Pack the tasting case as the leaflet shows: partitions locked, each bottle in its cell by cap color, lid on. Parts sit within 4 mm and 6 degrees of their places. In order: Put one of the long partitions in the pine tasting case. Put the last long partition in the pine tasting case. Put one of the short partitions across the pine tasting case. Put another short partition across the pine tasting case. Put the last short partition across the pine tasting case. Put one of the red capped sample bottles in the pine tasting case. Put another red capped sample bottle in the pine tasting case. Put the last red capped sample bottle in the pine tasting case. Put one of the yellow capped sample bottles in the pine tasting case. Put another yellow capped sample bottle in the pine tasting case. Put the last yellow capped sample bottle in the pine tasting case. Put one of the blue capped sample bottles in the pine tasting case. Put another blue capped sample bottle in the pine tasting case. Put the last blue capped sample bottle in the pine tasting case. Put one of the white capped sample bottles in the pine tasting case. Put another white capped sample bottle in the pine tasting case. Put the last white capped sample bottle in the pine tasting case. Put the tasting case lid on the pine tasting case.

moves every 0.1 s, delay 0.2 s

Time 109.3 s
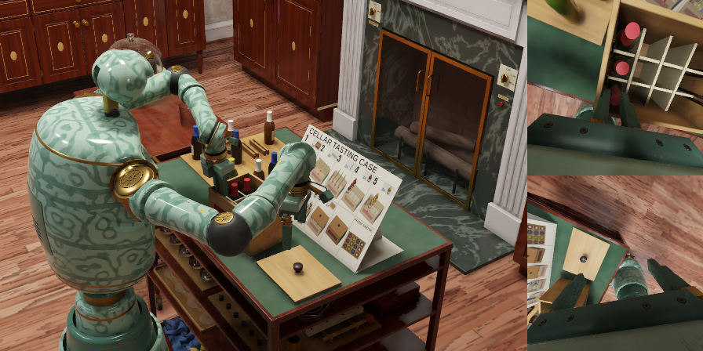C531 R518759615499600500467500406110e481715553 L467790710511599508563500422018e430721770

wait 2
L499500500500500500510
L499500500500500500503
L499496500
L499487500
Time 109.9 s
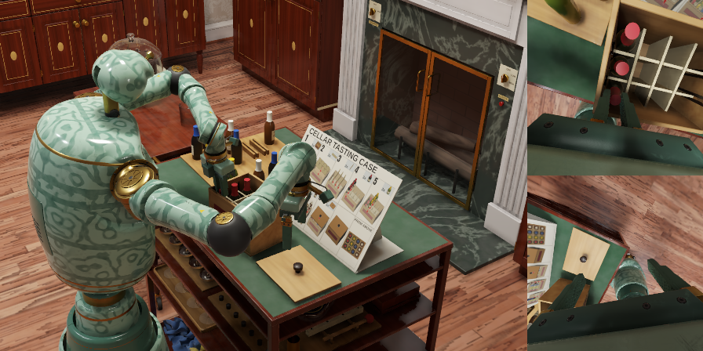C531 R518759615499600500467500406110e481715553 L467790710511599508563500422027e430721770

L499473500
L499459500
L498455507500501500515
L496465524
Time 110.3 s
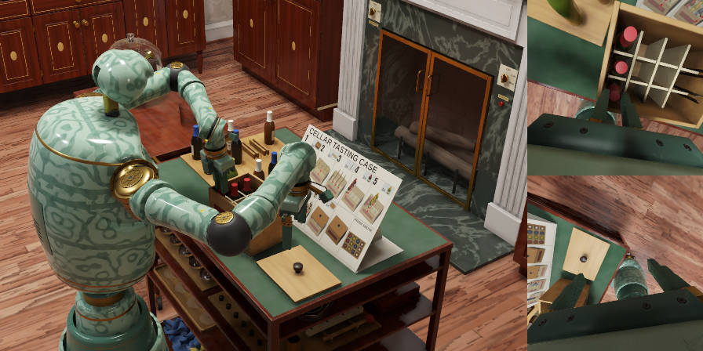C531 R518759615499600500467500406110e481715553 L467783710511599508563500422021e429713770

L494479542e468494527
L493492552e462507532
L493500556e460514531
L493503557e459514527
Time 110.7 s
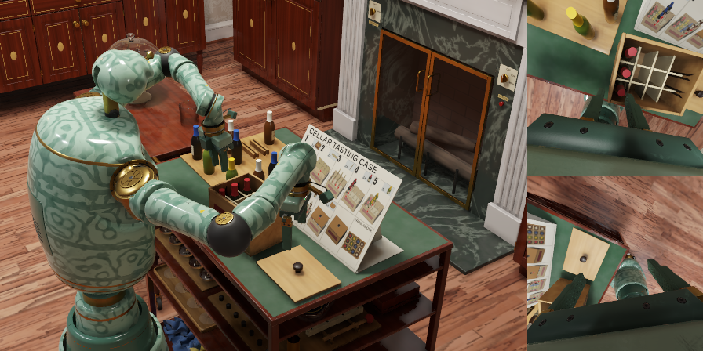C531 R518759615499600500467500406110e481715553 L465770722511599508562499422036e417709780

L492503557
L492502557
L492503557
L493503556
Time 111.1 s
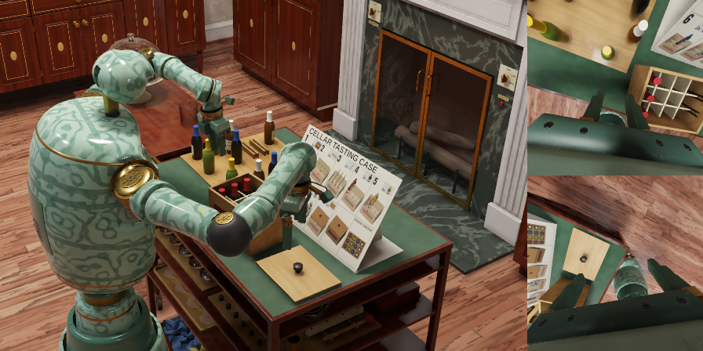C531 R518759615499600500467500406110e481715553 L462771746511599508562500422036e399715790

L493502556
L493502556
L492502556
L492502556
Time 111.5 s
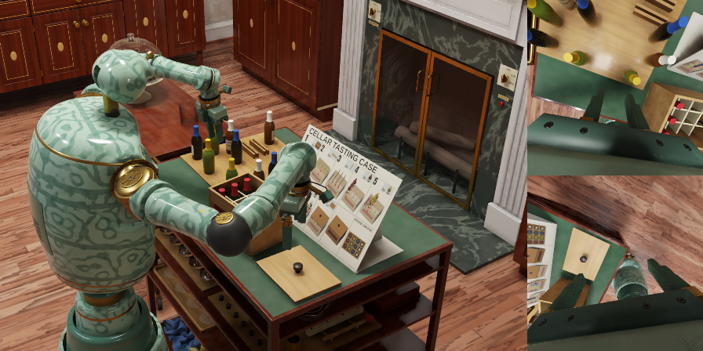C531 R518759615499600500467500406110e481715553 L459772770510599508562500422036e385719794

L493502556
L494502556
L493502556
L493502556
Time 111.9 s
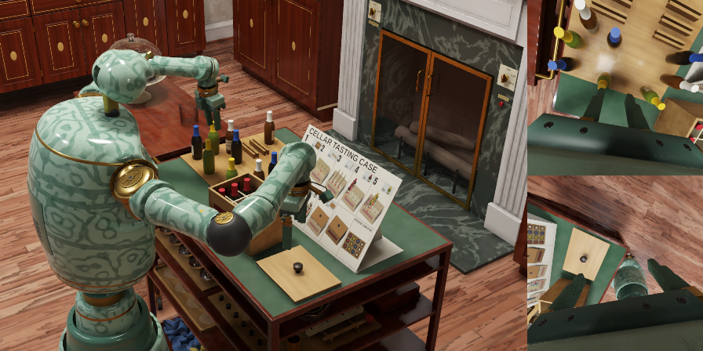C531 R518759615499600500467500406110e481715553 L456773794510599508562501422036e378721795

L493503554
L495504548501499500500
L496507538
L498512524
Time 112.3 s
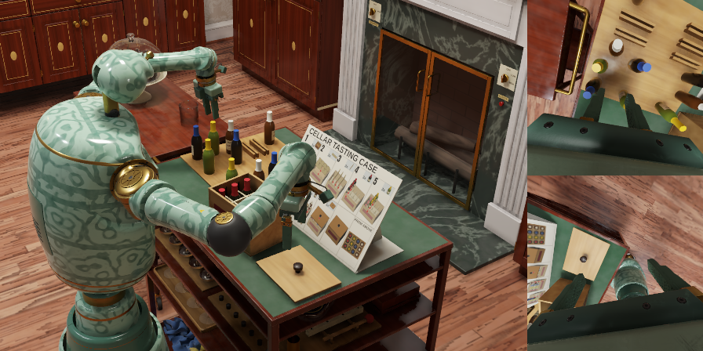C531 R518759615499600500467500406110e481715553 L453774817509599508562501422036e378723795

L499515512
L501512503
L501507500
L500504499
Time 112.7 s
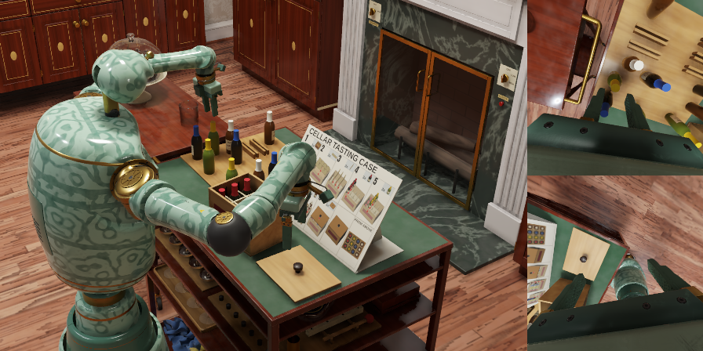C531 R518759615499600500467500406110e481715553 L452780827509599509563502422036e379725795

hold
hold
hold
hold
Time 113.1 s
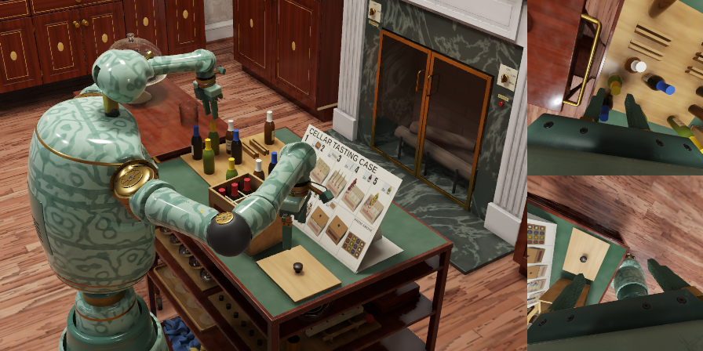C531 R518759615499600500467500406110e481715553 L452781826509599509563502422036e379726795

L502509500
L503518500
L502521500
L501518500
L500511500
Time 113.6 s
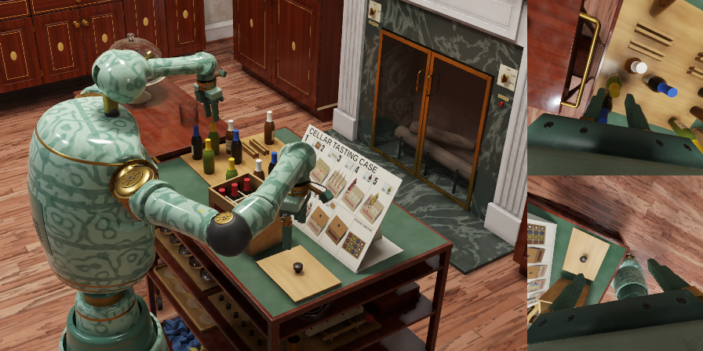C531 R518759615499600500467500406110e481715553 L453786826509599509563502422036e380728795

hold
hold
L500499500500501500464
hold
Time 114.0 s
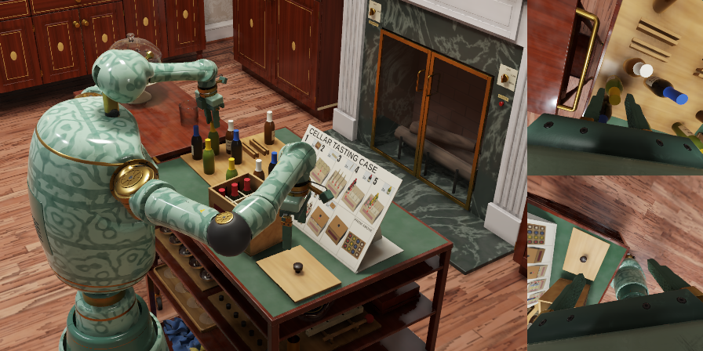C531 R518759615499600500467500406110e481715553 L453790827509599509563502422036e381729794

hold
L499500499
hold
hold
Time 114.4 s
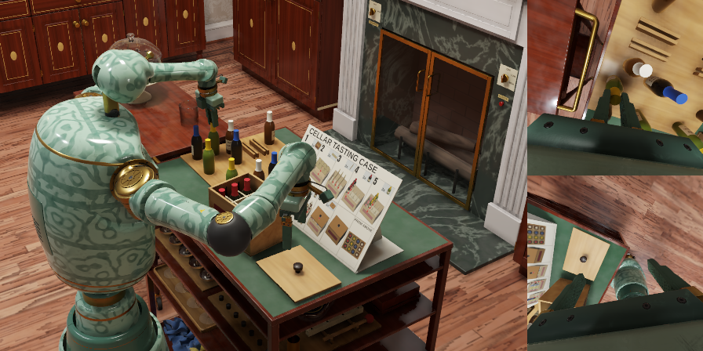C531 R518759615499600500467500406110e481715553 L453790827509599509562502421018e381729794

hold
L500489500
L499476500
L500459499
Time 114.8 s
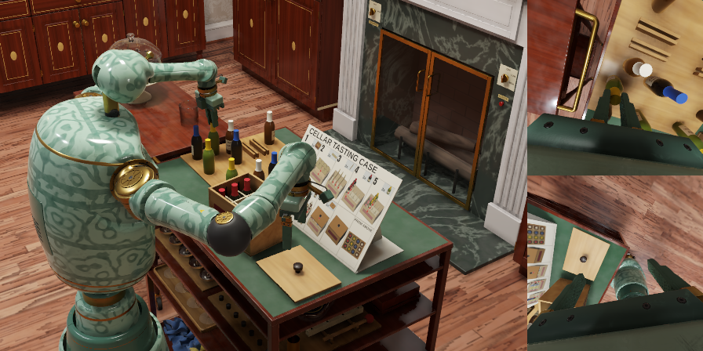C531 R518759615499600500467500406110e481715553 L453789827509599509562502421018e380729794

L500449499e500479500
L500443499
L501443496
L505449484
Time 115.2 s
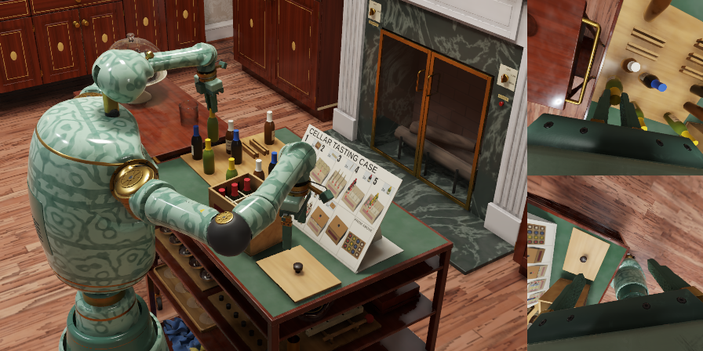C531 R518759615499600500467500406110e481714553 L453770826509599509562502422018e380721795

L511458470
L515473457
L518486449
L519494446
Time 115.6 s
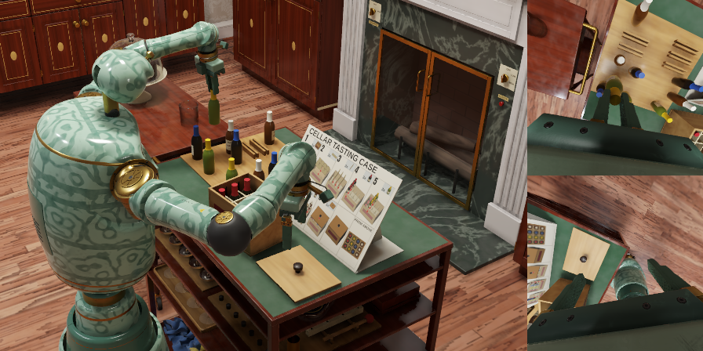C531 R518759615499600500467500406110e481714553 L457753815509599510562502422018e383714794

L520495445
L520495445
L519496445
L519496445
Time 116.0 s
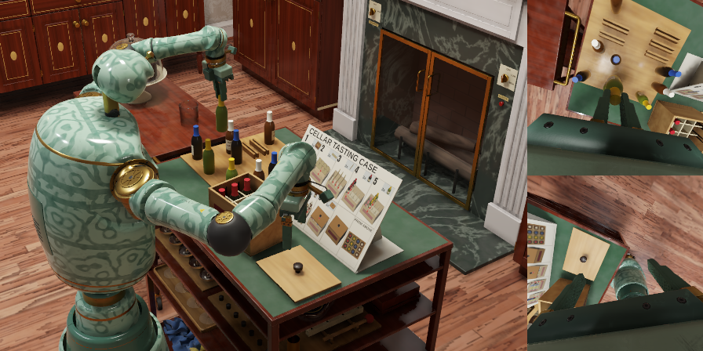C531 R518759615499600500467500406110e481714553 L465751793509599510562502422018e389711792

L519496445
L519496445
L519495446
L519495446
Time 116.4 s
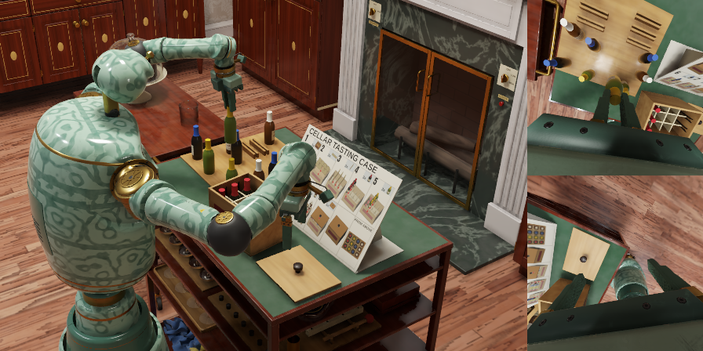C531 R518759615499600500467500406110e481714553 L474749770509599510562502422018e400706788

L519496446
L519496446
L519496446
L519495446
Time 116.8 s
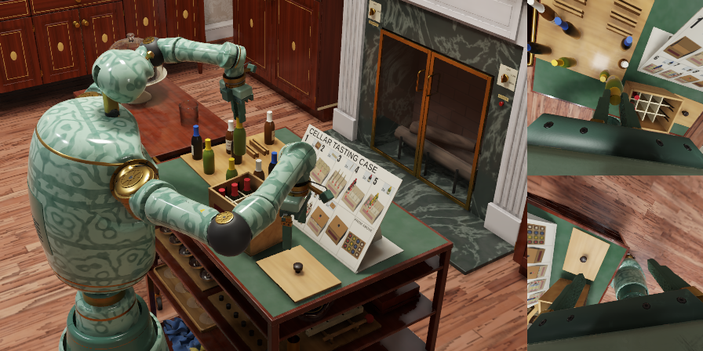C531 R518759615499600500467500406110e481714553 L482748747509599509562502422018e414701779

L518495447
L517497451
L515500458
L510507472
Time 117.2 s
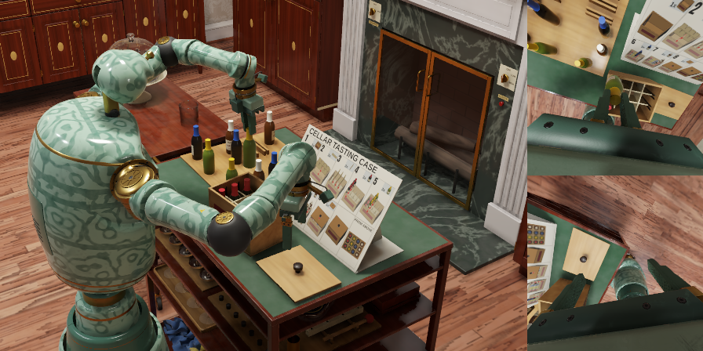C531 R518759615499600500467500406110e481714553 L490747725509599510562502422018e428696765

L505513485
L501513495
L500509499
L500504500
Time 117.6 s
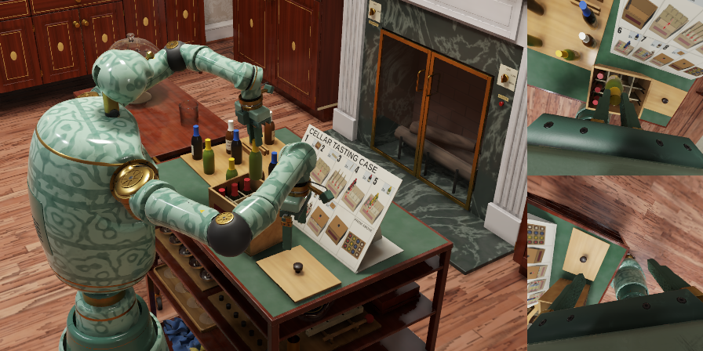C531 R518759615499600500467500406110e481715553 L493752717510599509562501422018e433698760

L499502500
hold
hold
hold
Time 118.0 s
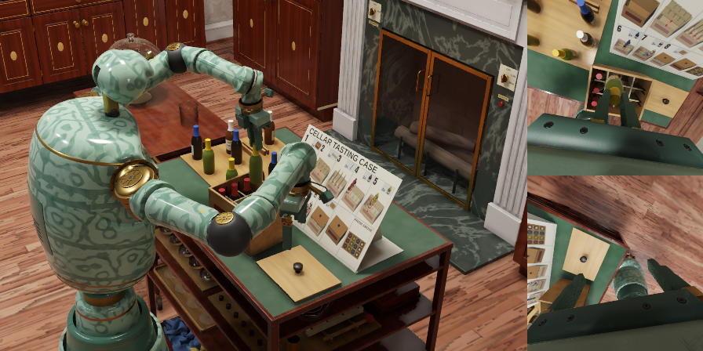C531 R518759615499600500467500406110e481715553 L493753717510599509562501422018e433699760

L500504500
L501509501500499499500
L501512501
L500513500e503512502
L499518500
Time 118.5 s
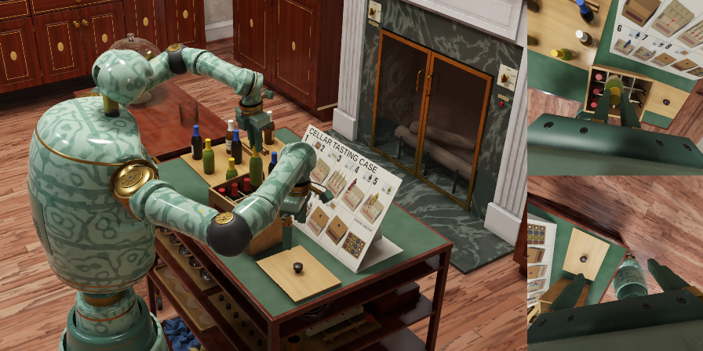C531 R518759615499600500467500406110e481715553 L494756717511599509563500422018e433701761

L499523500
L499522500
L500517500
L499514500
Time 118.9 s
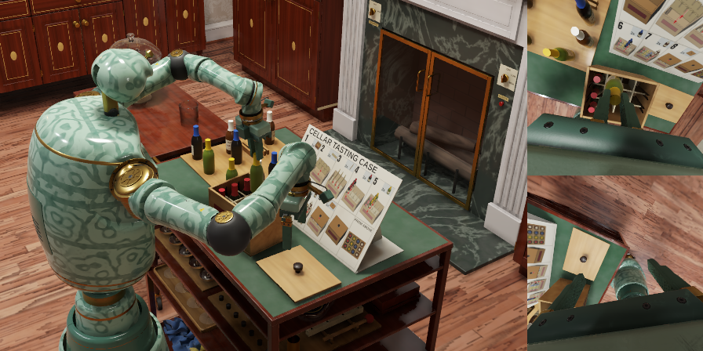C531 R518759615499600500467500406110e481714553 L494765717511599509563500422018e434707762

L499514500
L499518500
L499525500
L499530499
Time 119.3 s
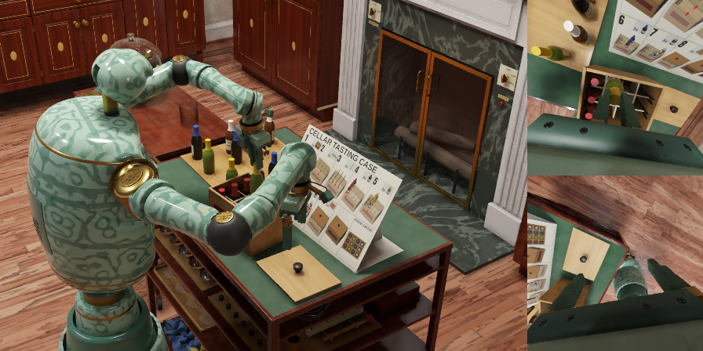C531 R518759615499600500467500406110e481714553 L494771717511599509563500422018e435711762

L499531500
L499527500
L499521500
L500514500
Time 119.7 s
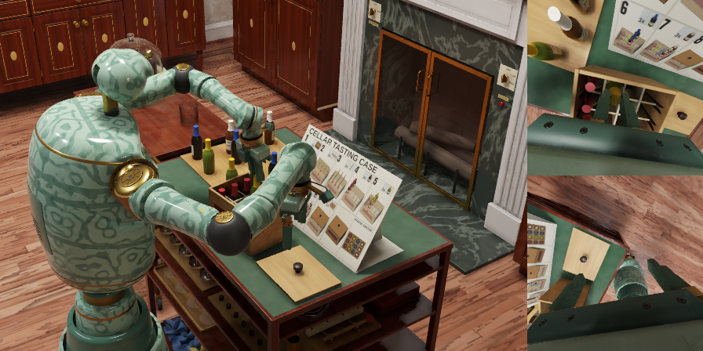C531 R518759615499600500467500406110e481714553 L494784717511599509562500422018e436719762

L500509500
L499504499
hold
hold
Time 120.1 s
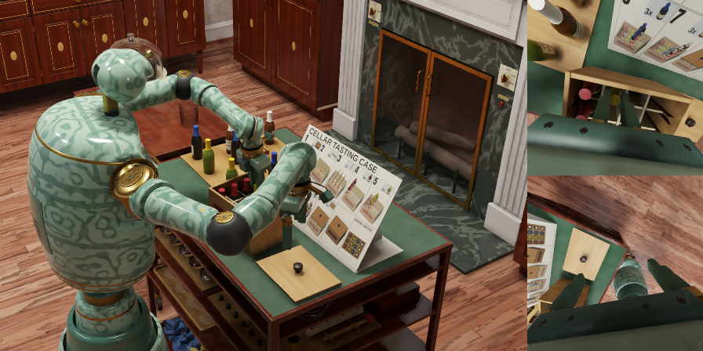C531 R518759615499600500467500406110e481714553 L494790717511599509563500422018e436722762

hold
L500499500500500500500
hold
hold
hold
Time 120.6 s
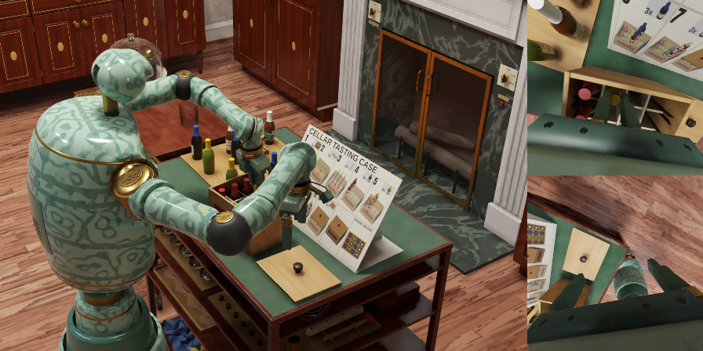C531 R518759615499600500467500406110e481714553 L494790717511599509562500422018e436722762

L499500500500500500510
L499500500500500500504
L499496500
L499488500
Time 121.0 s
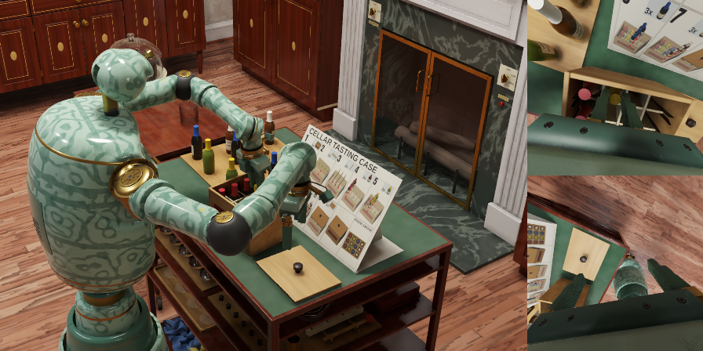C531 R518759615499600500467500406110e481714553 L494790717511599509562500422022e436722762

L499477499
L499464499
L497458504500500500514
L491463516
